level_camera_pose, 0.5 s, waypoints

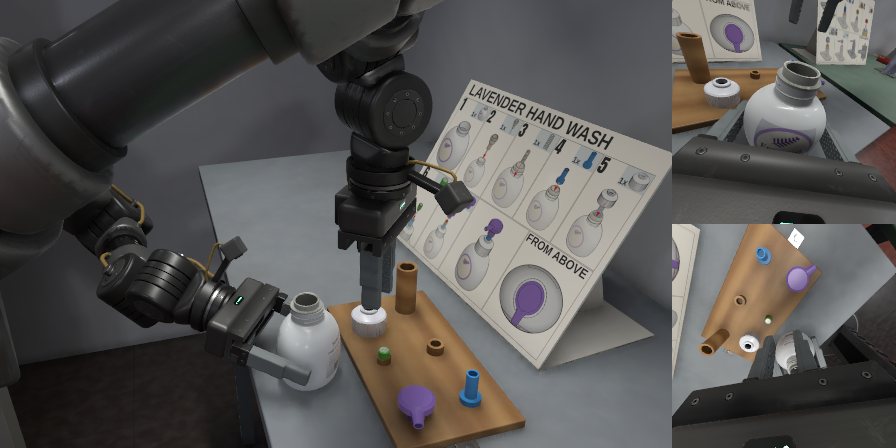R 43 360 571, 0 100 0, -41 0 -91, 26. L -31 462 599, 92 26 -29, -30 0 -95, 91. Base. Camera 500, 0 44 90, 100 1 0
R511590393500600500459500409026 L492616400592526471470500405091 B500500500

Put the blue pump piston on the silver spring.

R537600382500600500439500421026 L492616400592526471470500405082
